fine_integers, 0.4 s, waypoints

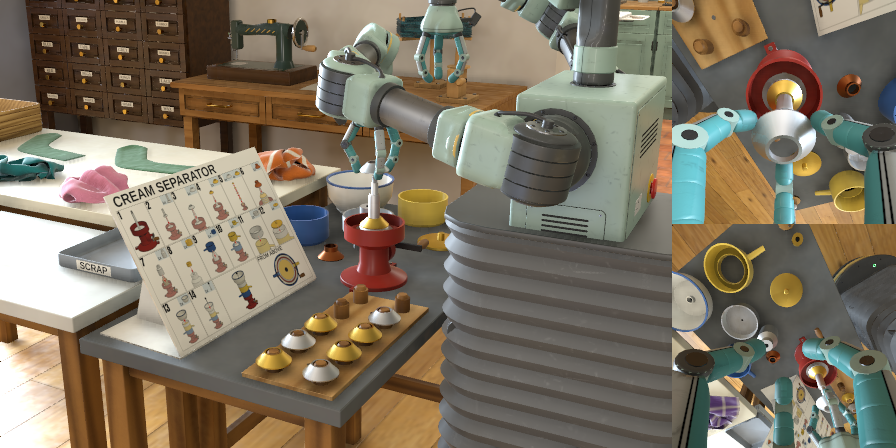R 438 -411 382, 0 0 -100, -47 88 0, 39, tips 0 -28 146, 24 14 146, -24 14 146. L 468 -150 231, 0 0 -100, 99 13 0, 55, tips 0 35 146, 31 -18 146, -30 -17 146. Base. Camera -263 1374 675, 45 -84 -32, -88 -47 0
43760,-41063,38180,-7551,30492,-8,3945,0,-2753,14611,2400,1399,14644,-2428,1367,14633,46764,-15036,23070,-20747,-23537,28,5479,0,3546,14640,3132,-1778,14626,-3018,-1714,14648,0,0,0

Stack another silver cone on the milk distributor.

43772,-41066,38168,-7552,30493,-5,4001,0,-2762,14609,2466,1434,14635,-2433,1382,14628,46805,-15106,18195,-20765,-23556,33,3989,0,3285,14659,2913,-1676,14568,-2800,-1540,14568,2,-8,-5
